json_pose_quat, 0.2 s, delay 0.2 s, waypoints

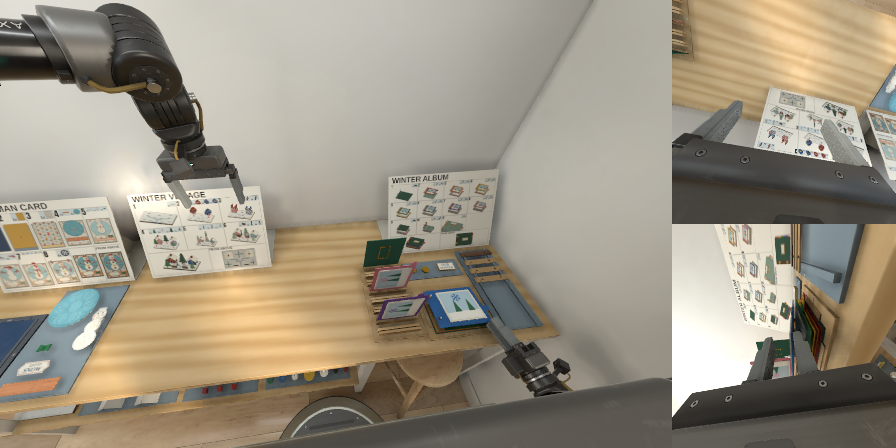R 310 -488 55, 98 16 -6, -3 -17 -99, 27. L 562 219 379, 0 0 -100, 0 100 0, 110. Base. Camera 130 -11 713, 69 -9 -72, -12 -99 0
{"right": {"position": [0.310, -0.488, 0.055], "rotation": [0.486, -0.591, 0.425, -0.484], "gripper": 0.027}, "left": {"position": [0.562, 0.219, 0.379], "rotation": [0.001, 0.000, -1.000, 0.000], "gripper": 0.110}, "base": [0.000, 0.000, 0.000]}

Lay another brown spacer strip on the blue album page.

{"right": {"position": [0.327, -0.510, 0.095], "rotation": [0.344, -0.657, 0.534, -0.405]}, "left": {"position": [0.562, 0.220, 0.380]}}
